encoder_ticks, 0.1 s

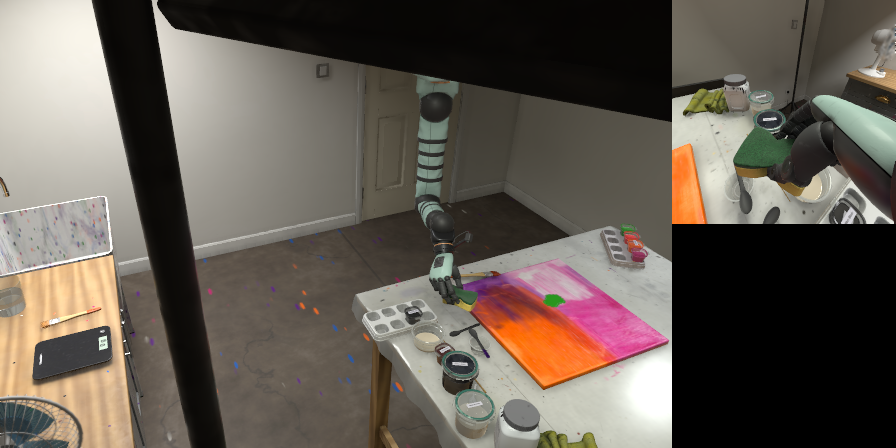R joints 28 -2 116 -4 -64 44, 467 -202 1054, 48 22 -85, 51 -86 7, 35, tips 15 16 125, 22 65 126, 5 67 126, -11 41 63, -27 38 56. Torso joints 527. Base. Camera 1461 -1102 2085, -77 38 -51, 44 90 0
2372,2031,3366,2006,1320,2552,35,15,16,125,22,65,126,5,67,126,-11,41,63,-27,38,56,527,0,0,2048

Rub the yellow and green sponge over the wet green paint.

2376,2031,3365,1996,1321,2559,18,16,29,123,21,60,124,5,61,124,-11,41,60,-27,38,54,527,-15,52,2108
